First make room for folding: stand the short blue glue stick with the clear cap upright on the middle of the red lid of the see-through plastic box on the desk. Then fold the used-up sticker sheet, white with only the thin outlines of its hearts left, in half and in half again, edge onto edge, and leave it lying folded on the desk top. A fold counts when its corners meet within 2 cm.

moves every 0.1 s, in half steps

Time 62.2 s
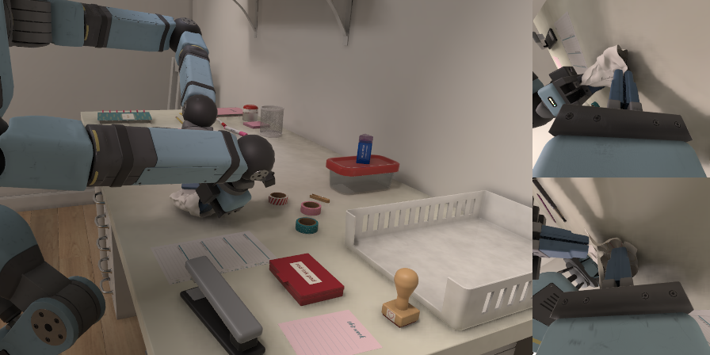C518 R476580448448572545555569453000e419532372 L470575459501574433499567574002e446503579

L502502501500498500500
L502504501
hold
hold
hold
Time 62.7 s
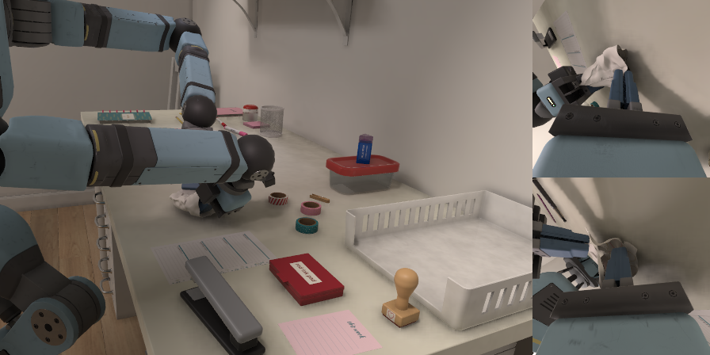C518 R476580448448572545555569453000e419532372 L470575459501574433499567574002e445503579

L499510504497500500500
L499520509496500499500
L499524509496500499500
L500522507497500500500
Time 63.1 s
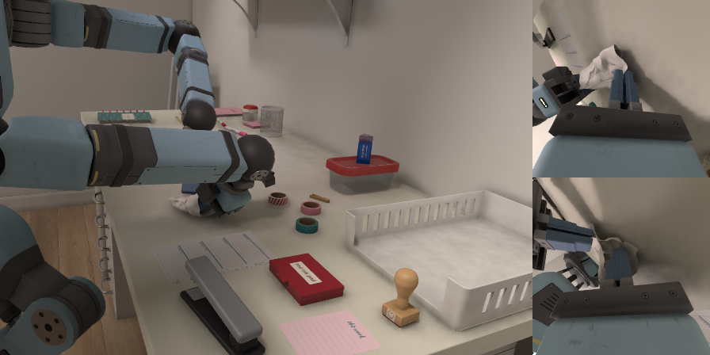C518 R476580448448572545555569453000e419532372 L469578460501572431499569572002e444504580

L499520504e501502498
R500506500 L500516503e505500493
R501500498 L502510501
R506492495
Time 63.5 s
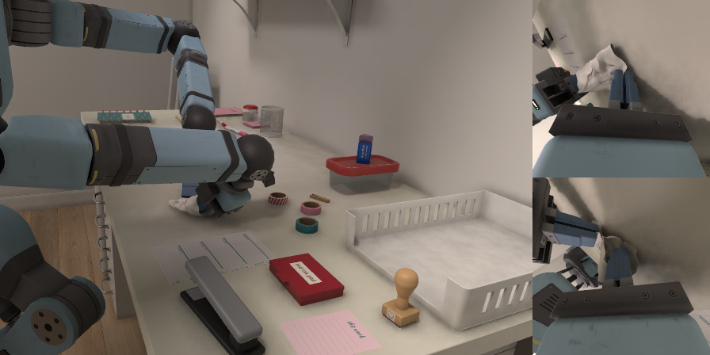C518 R476580448448573545555569453000e419531372 L469580461502572430500570572002e444505580

R523490477500490493500
R542490458501480488500
R543490457502476487500
R533488467503474485500
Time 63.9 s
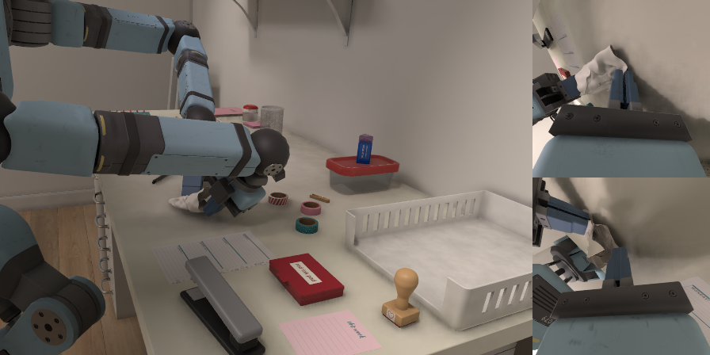C518 R483578441448576539565565461000e420526376 L469580461501572430500570572002e444505580

R521486478502472484500
R509482487500470483500
R502480490503470482500
R499482492503470482500
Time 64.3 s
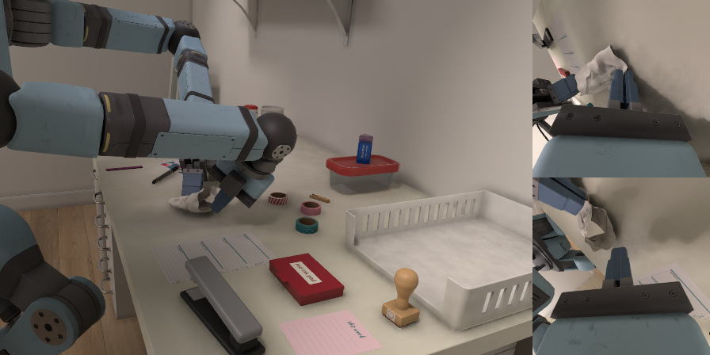C518 R485574437451582529580556478000e421522376 L469580461501572430500570572002e444505580

R497480493503470482500
R498480496502470484500
R499480492502470484500
R499478494503470482500
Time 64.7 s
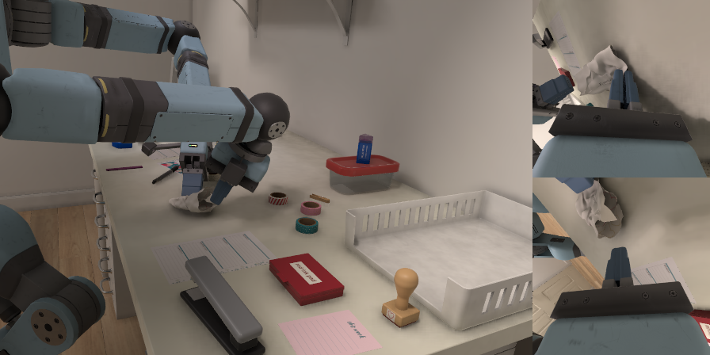C518 R485569436457588520590544499000e422518371 L469580461501572430500570572002e444505580

R499480494503470482500
R498482496503470482500
R496484499502470484500
R494488501502470484500
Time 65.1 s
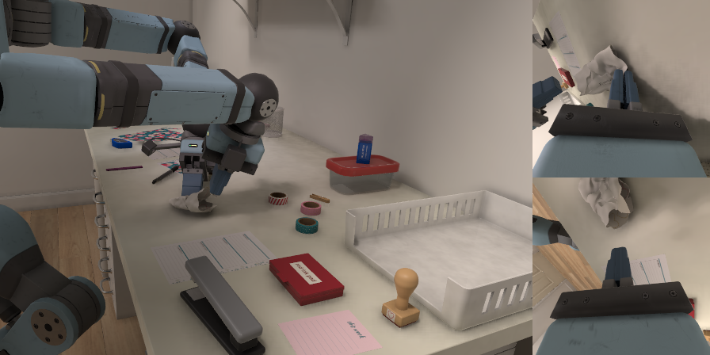C518 R484564435466593512592531521000e423514366 L469580461501572430500570572002e444505580

R491492506503470482500
R486496512503470482500
R484500516503470482500
R483502517502472484500
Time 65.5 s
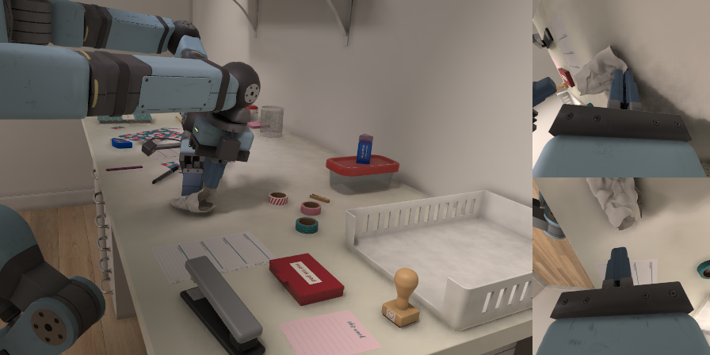C518 R481563437477597507588518543000e423512361 L469580461501572430500570572002e444505580

R483502520502470484500
R482502522503470482500
R482504522503470482500
R482504519502470484500
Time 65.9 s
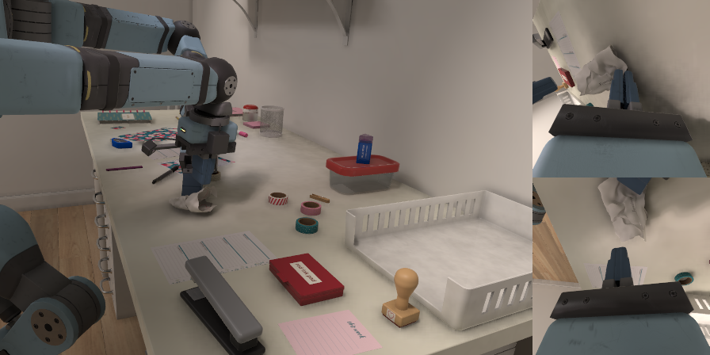C518 R476563442489599504577506563000e423510359 L469580461501572430500570572002e444505580

R483506517502470484500
R486512517504470483500
R488526514503474485500
R491540506502478487500
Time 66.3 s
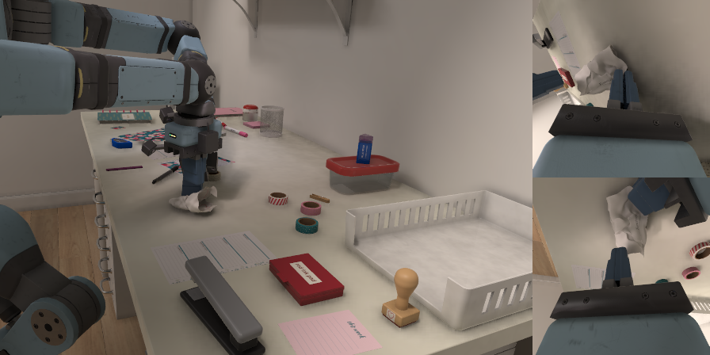C518 R473566445501600505562495579000e422511357 L469580461502572430500570572002e444505580

R494550498501484491500
R495552494501490496500
R493548493
R493540493
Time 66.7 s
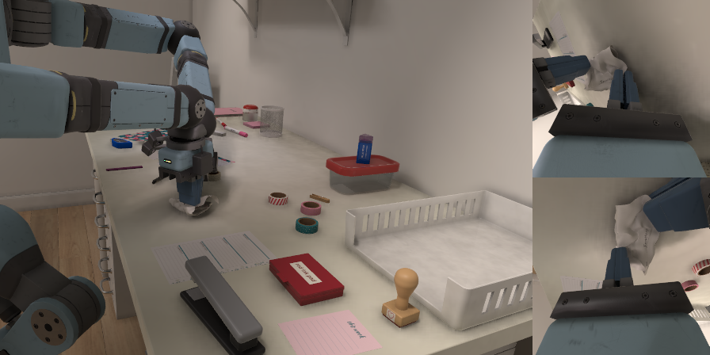C518 R471577444505600506554492584000e421515355 L469580461501572430500570572002e444505580

R496534495500500500500
R498530499
R500528500
R501528498
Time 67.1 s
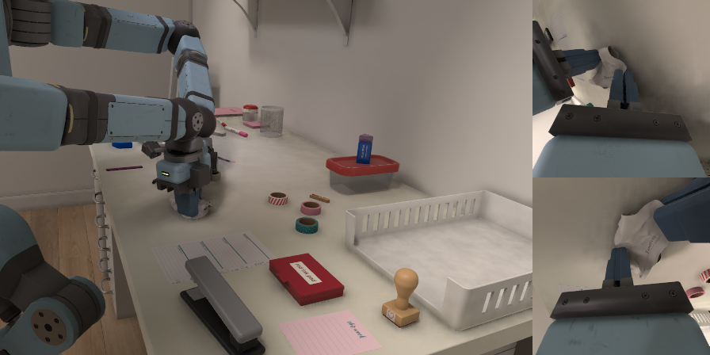C518 R471582444506600506554492584000e420518355 L469580461502572430500570572002e444505580

R501526498
hold
hold
L502500501500500503514
L502492501500500503523
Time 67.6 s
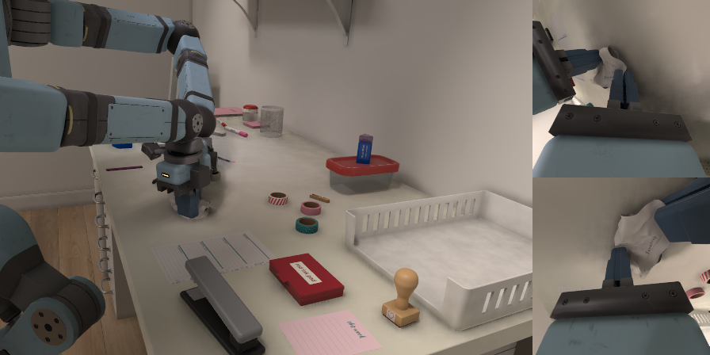C518 R471582444506600506554491584000e420518355 L469580461501572430499570572002e444505580

L503492500
hold
hold
L501504506
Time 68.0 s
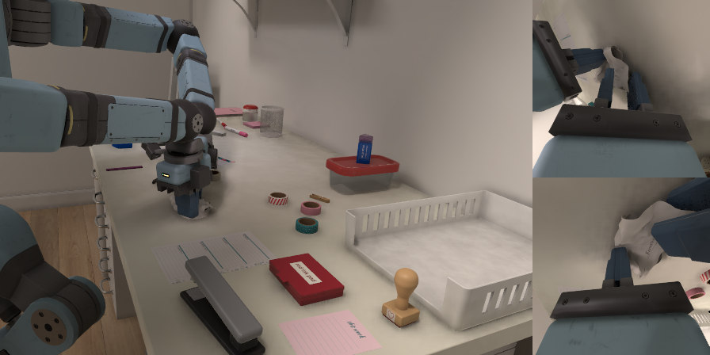C518 R471582444506600506554492584000e420518355 L469578461501572430499570572024e444504581

L501496523
L500488542502500501500
L496482554504506498500
L489482561509514494500
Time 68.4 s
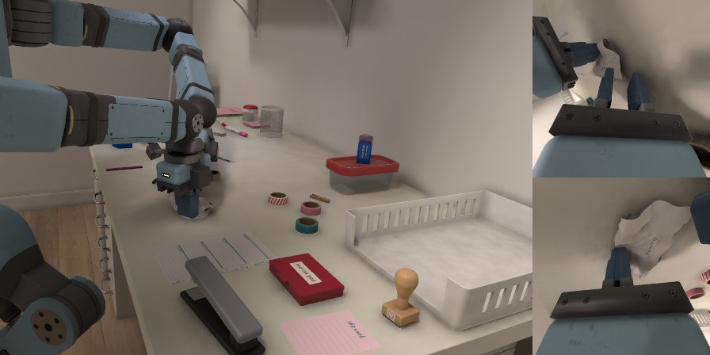C518 R471582444506600506554492584000e420518355 L469576467501572431500569572025e437503587

L479480561513520492500
R501518498 L469478554515522493507
R501496498 L453478535515520493500
R500470500 L438476515512518494514
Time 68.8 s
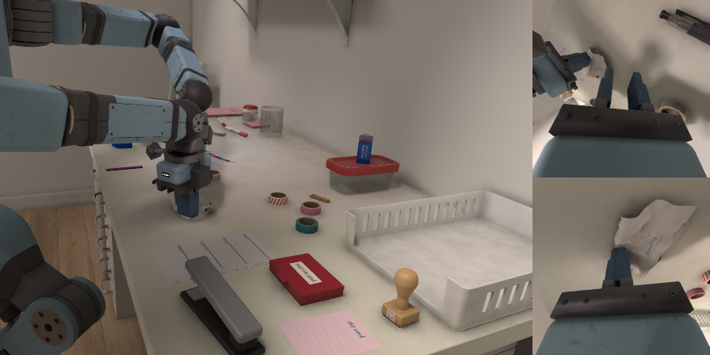C518 R471581444505600506554492584000e421518354 L461570480495579439517560578032e427500595

R498450503500504500500 L426474504512518494500
R491448509499510502500 L420472500512520494506
R485466521495520504500 L421474498512520494500
R479484534493530507500 L427478500512518494500
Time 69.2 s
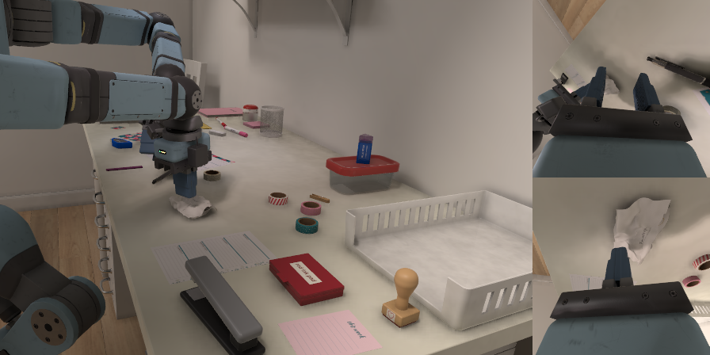C518 R469572446504600504561494579000e422513356 L444564480492585448531552580045e422499598

R475502536494532508500 L456486500
R476514527495528507500 L484496498
R485528514497516505500 L498502499500500500500
R493538503
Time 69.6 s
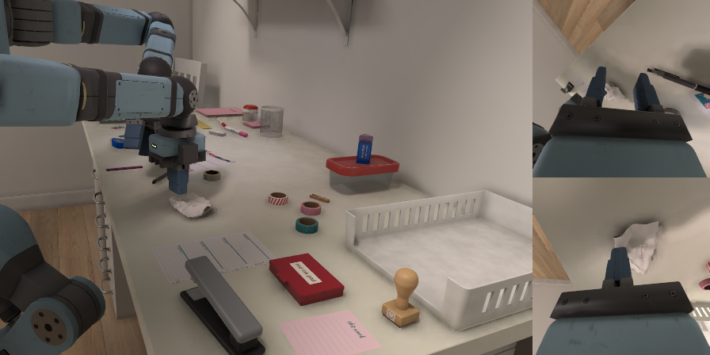C518 R464574452499600500575501566000e422514362 L438562480491587451535549580045e421499598

R497542498
R498540496
R498532496
R500528497
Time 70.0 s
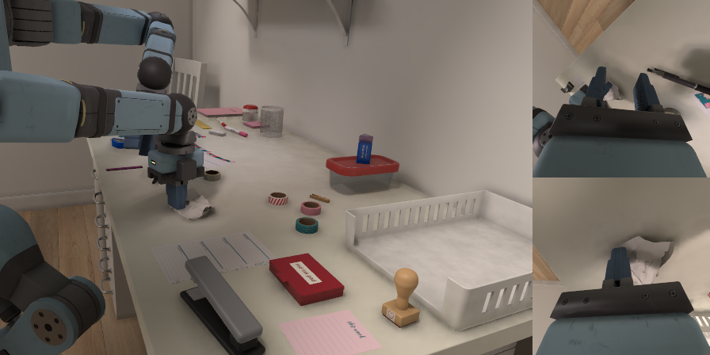C518 R463581451500600500575500566000e422518362 L438562480491587451536549580045e421499598

R500528497
R500526497
R500526497
L503502500
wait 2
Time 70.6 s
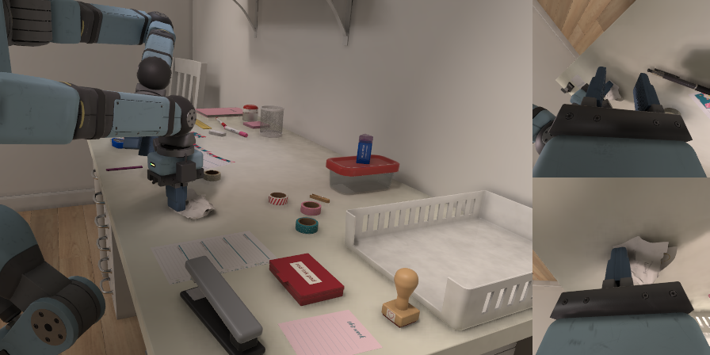C518 R463582451500600500575500566000e422518362 L438562480491587451536549580045e422499598

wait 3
L504500501
hold
L503502500
hold
R498526496499502502500
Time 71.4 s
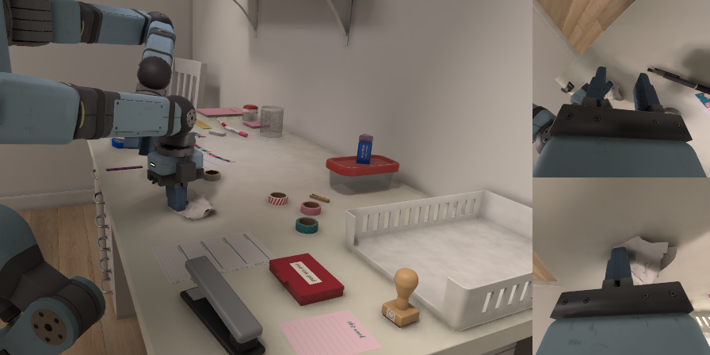C518 R463582451500600500576500565000e422518362 L438562480491587451536549580045e422499598

R489522485499510502500
R478518472500520503500
R474516464500522503500
R472516463499522502500
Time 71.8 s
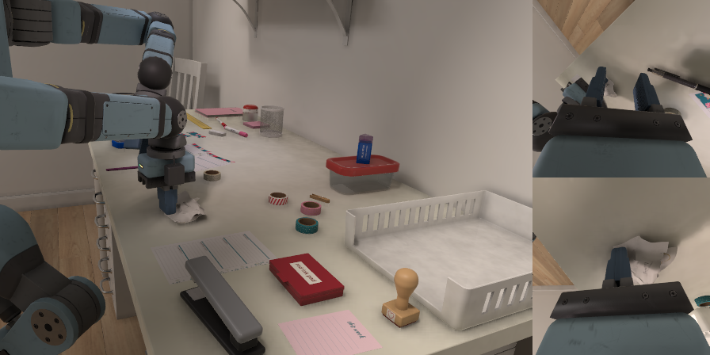C518 R459582446501600501584499555000e421518356 L438562480491587451536549580045e422499598

R472516463498522503500
R474512467499522504500
R483488478500522507500
R493464490501520513500 L504502498500502500500
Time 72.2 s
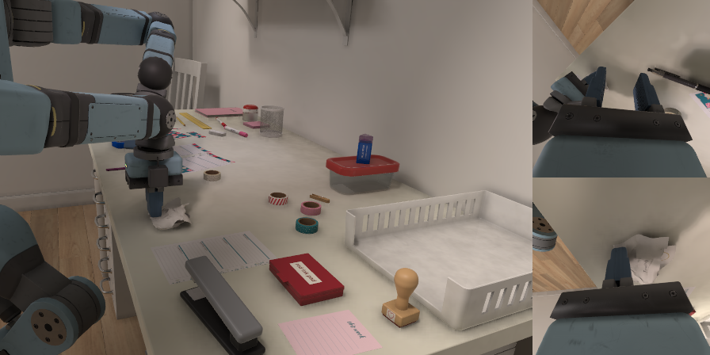C518 R455580441497600500592503540000e419518349 L438562480491587451536549580045e422499598

R504456498504522515500 L515500493499508502500e520494489
R510464497504526515500 L525500488498514506500e530490485
R513478495503528517500 L534500487497516508500
R514486498505530518500 L534502487497516505497
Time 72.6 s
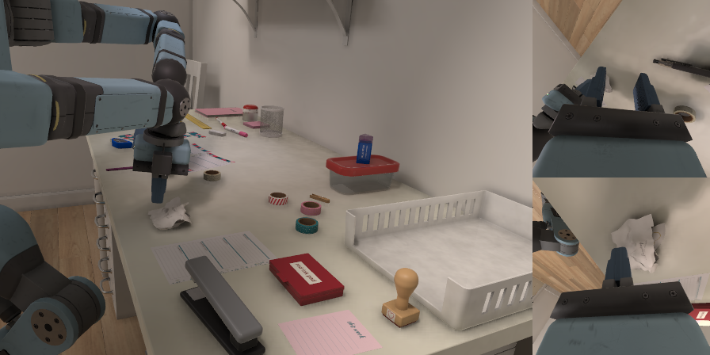C518 R457573440485599505597513521000e419517349 L444562478482585451542552575045e427498595

R514490498505530518500 L532502486497516505500
R515490496505530518500 L532500486498516506500
R517490497505530518500 L532500486498516506500
R517492497505530518500 L531502488497516505500
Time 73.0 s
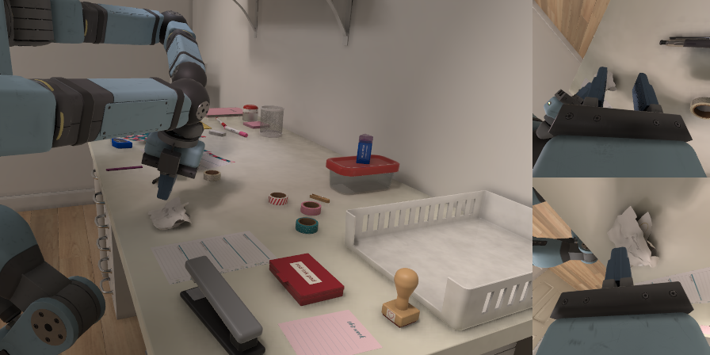C518 R460570440474596514596527498000e419519349 L451562475473583452548555568042e434498590

R516492499506530516500 L531502487497516505500
R516492499506530516500 L529502486497516508500
R516494499505530518500 L526504484498516506497
R516494499503530517500 L524506483497516505500
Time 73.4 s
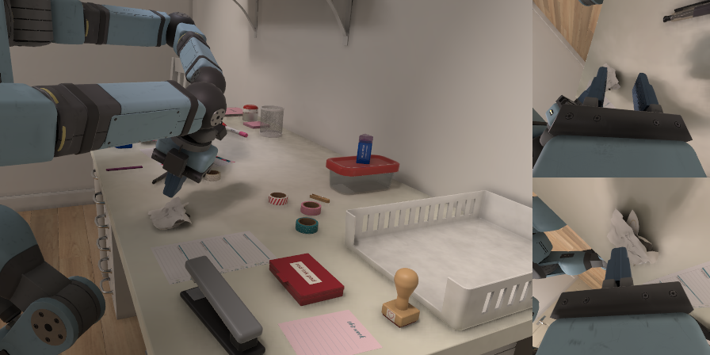C518 R464568439466591524589540478000e418522349 L457563471463581454554559560040e441499584

R514496500503530517500 L522508483497514505500
R516498502505530518500 L520508482498512503500e529500469
R517500504505530518500 L518508478498512503500
R517502504505530518500 L515510479499512504500
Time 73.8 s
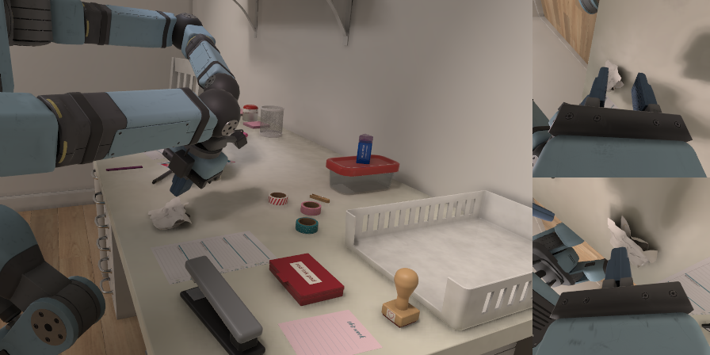C518 R468568440461585536575552460000e418525350 L461565467455578457557562553039e447500578

R515504506506530516500 L514512480499510504500
R515504506506530516500 L515510479498510503497
R515504506505530518500 L513510478498512503497
R517506507505530518500 L512512479498512503500
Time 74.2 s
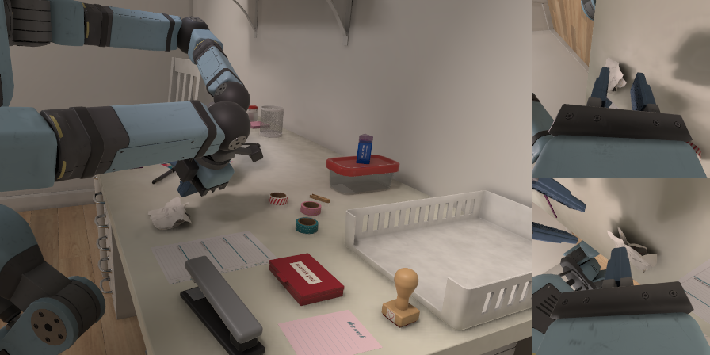C518 R471569441459578548556563446000e417528351 L465567462449576460560565547036e453502571

R517506507505530518500 L514512480497512505500
R515504506504528515500 L514510480497510505500
R509502504503518510500 L508506489499506502500
hold
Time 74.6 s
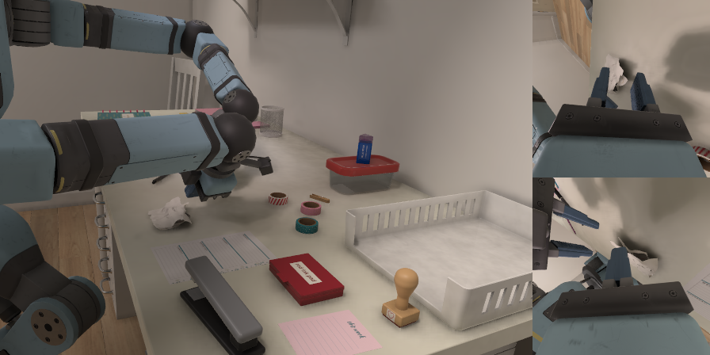C518 R474570442461572557540569440000e416531351 L467569459445574462561567542036e456504565

hold
hold
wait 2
L498500499
hold
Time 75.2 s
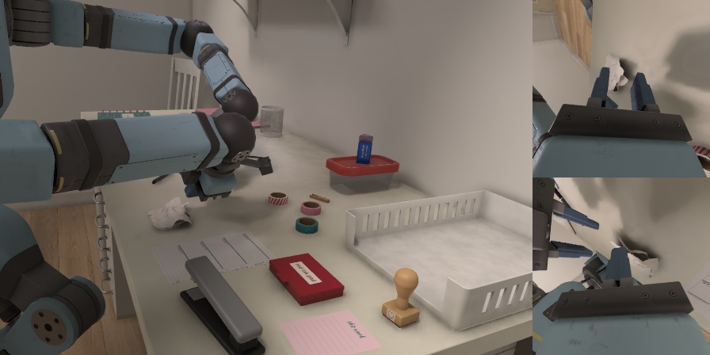C518 R474570442461572557540569440000e416531351 L467569459445574462561567542036e456504565

hold
L499500502
hold
L500500500
R498504506500506500500 L500500500500492500500
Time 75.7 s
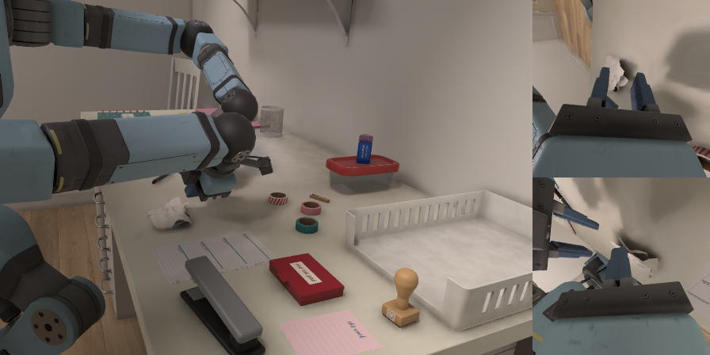C518 R474570442461572557541569440000e416531351 L466569459445574462561567542036e456504565

R496512519500516500500 L497502500499478502500
R495516528500524500500 L494504501498470503500e483498525
R495516528500526500500 L493506500498468503500
R495518521500520500500 L496506499496466502500
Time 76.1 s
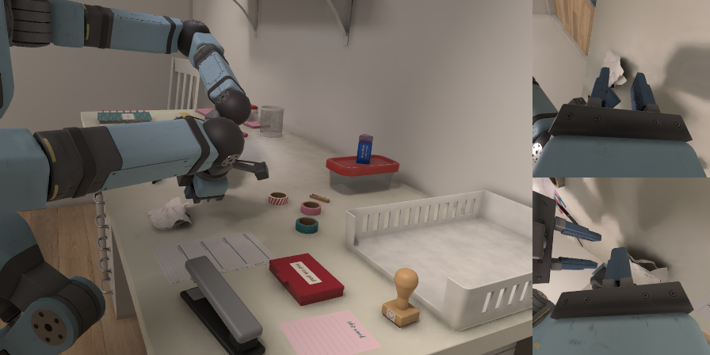C518 R473573447470572562531569434000e414534349 L466570459453573451550568553036e453504570

R498522513500510500500 L494504501496466502500
R501524506500504500500 L496504502499466502500
R500524500 L496506502499466502500
R498526499 L496504502496474502500
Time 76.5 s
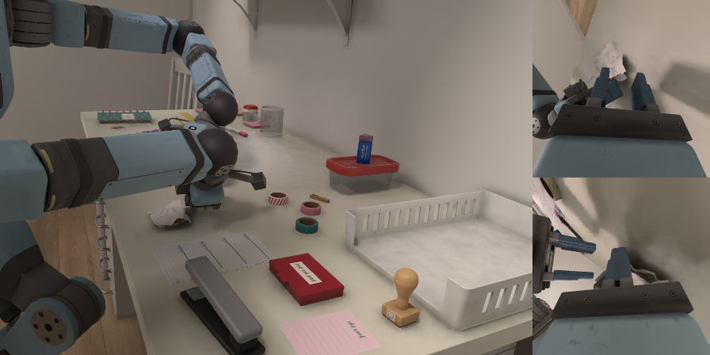C518 R473578449474573564527569433000e413537350 L465571459467571438534570563036e448504576

R500526500
R500520500 L500500500500498500500
hold
hold
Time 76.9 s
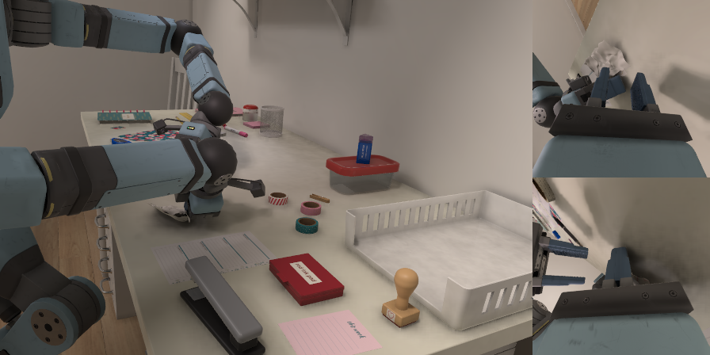C518 R472581449473572564527569433000e413539351 L464570460470571436530571564036e447504578

hold
R500508500
hold
L501502498e503496495
Le503496495
L503502500
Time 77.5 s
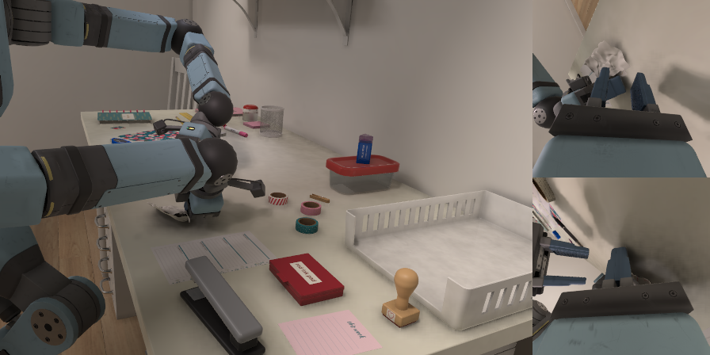C518 R472581449473572564527569433000e413538351 L464571459470571436530571564036e447503577

L502502501
hold
R500506500
R500496500
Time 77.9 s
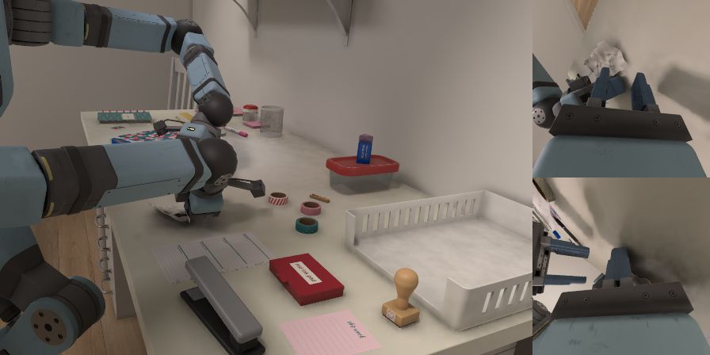C518 R472580449473572564527569433000e413538351 L464571459470571436530571564036e447504577

R500486500
R502476501
R500472500
R500482500
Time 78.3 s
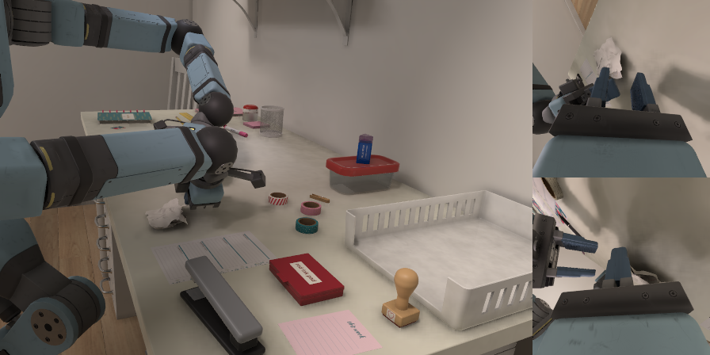C518 R472576449474573564527569433000e414536350 L464571459470571436530571564036e447504577

hold
R500500500
hold
L500502497500500500496
L497512490
